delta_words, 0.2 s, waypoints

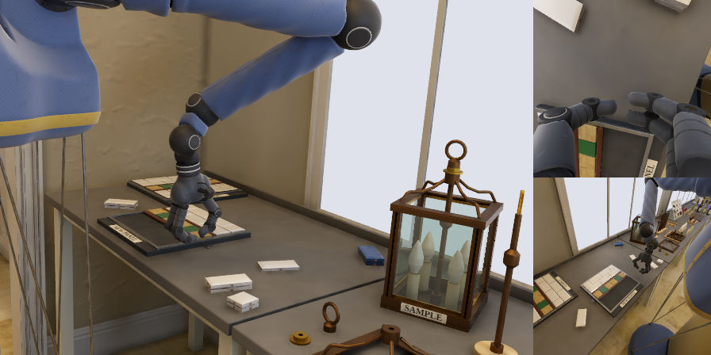R -151 492 1422, 13 98 12, -74 18 -65, 14, tips 0 -19 159, 15 17 160, -15 18 160. Base. Camera 553, 1 22 98, 100 -6 0

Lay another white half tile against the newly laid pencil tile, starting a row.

R right 34 near 71 tipnear 1 ccw 1 tipleft 1 close 1t500499500i500500500m500500500 B500500500
